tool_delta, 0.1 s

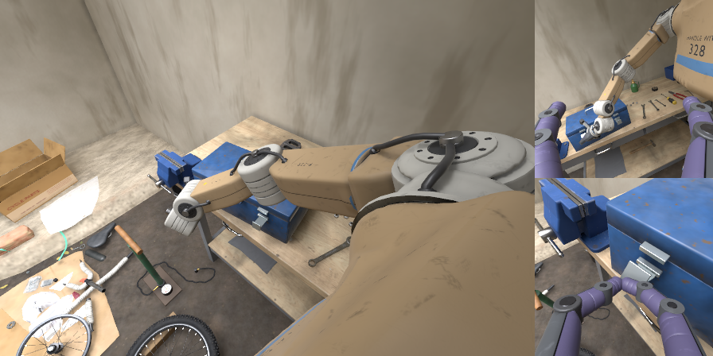R -227 612 536, -11 57 81, 99 0 14, 0, tips 0 -8 145, 0 3 146. L -361 222 58, 82 7 57, 54 20 -82, 126, tips 0 75 146, 0 -74 147. Camera 733, 0 70 71, 100 0 0

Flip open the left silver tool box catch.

R486498507500500500501t500503499i500494498 L500500500
